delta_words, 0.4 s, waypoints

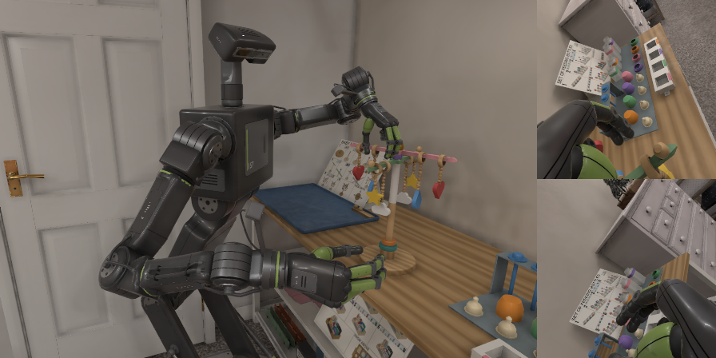R 164 283 537, 84 0 55, 54 8 -83, 30, tips 15 24 125, 24 69 126, 6 69 125, -10 40 66, -22 39 59. L 309 193 988, 1 100 0, -63 1 78, 54, tips 15 -12 124, 24 -81 125, 6 -82 125, -10 -40 66, -21 -39 60. Base. Camera 1383, 0 27 96, 100 0 0

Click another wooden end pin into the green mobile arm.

R right 0 tipaway 0 open 1t500500500i500501500m500499500r500500499l500500500 L down 44 away 1 ccw 6 open 1t500500500i500500500m500500500r500500499l500500500 B500500500
